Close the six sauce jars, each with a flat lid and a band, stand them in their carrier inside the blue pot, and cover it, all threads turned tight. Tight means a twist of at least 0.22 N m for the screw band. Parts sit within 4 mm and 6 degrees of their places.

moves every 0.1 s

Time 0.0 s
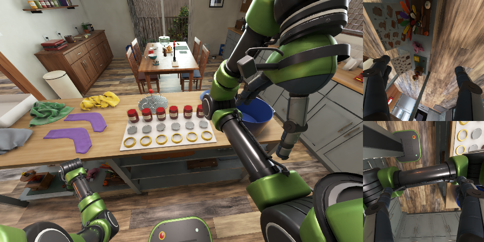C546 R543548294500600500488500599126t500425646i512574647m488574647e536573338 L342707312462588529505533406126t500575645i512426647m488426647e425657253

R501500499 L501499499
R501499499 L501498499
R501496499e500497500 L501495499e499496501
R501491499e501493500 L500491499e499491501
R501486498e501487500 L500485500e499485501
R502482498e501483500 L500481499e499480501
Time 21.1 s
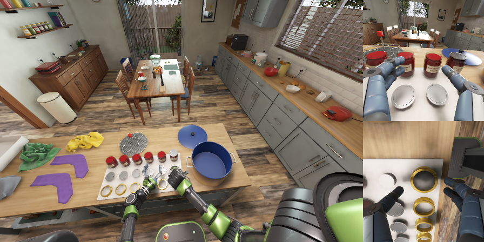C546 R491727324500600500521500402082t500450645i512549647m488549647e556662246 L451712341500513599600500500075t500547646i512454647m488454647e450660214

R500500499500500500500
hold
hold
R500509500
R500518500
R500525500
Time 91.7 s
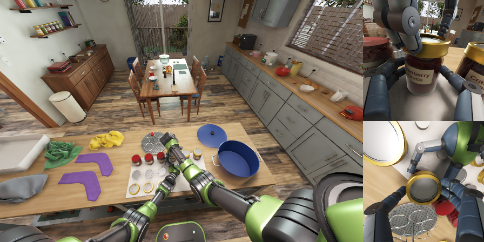C546 R483715370494599488453487413064t500459645i512540646m488542647e526645291 L483730368483514598599500517062t500539645i512460646m488460647e454659256

R499500499500576499500
R499500499500576499500
R499500499499576499500
R500500499499576499500
R500500499499576500500 L501500498
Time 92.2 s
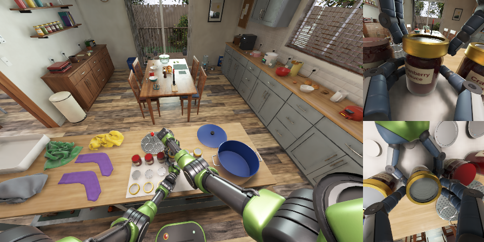C546 R483716370487599501401487510064t500459645i512540646m488541647e518634302 L483730369483513598599500517062t500539645i512460646m488460647e455659257

R500500499499576500500
R500500499499576500500
R500500500499577500500
R500500500499577500500
R500500500500577501500
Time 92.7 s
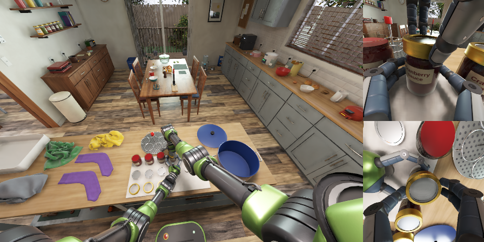C546 R483716370496599511461488592064t500458645i512539646m488541647e518626311 L483730369483513598599500517062t500539645i512460647m488460647e455658256

R500500500500576501500
R501500500500576501500
R501500500500576501500
R501500500500577501500
R501500500501577501500t500515499i500492499m500489498
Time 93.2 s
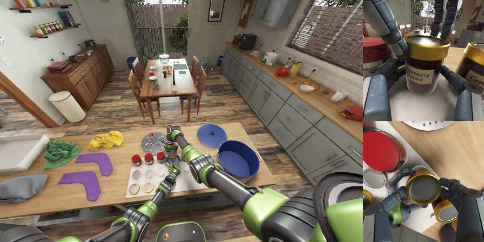C546 R483716370509599509562487578064t500458645i512539646m488541647e526636304 L484730368484513598599501517062t500540645i512460647m488460647e455659256

R501500500501577501500
R501500500501576501500
R501500500501576501500
R501500500501574501500
R501500499502569501500
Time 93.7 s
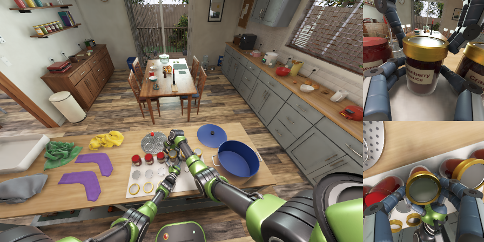C546 R483716371513599497598487483064t500458645i512539646m488541647e532646293 L483730368484513598599500516062t500540645i512460647m488460647e454659256

R500499500502560501500
R500499500502547500500
R499499500501535500500
R499499499500523500500i500491499m500486498
R499500498500513500500 Lt500472494i500528494m500527494
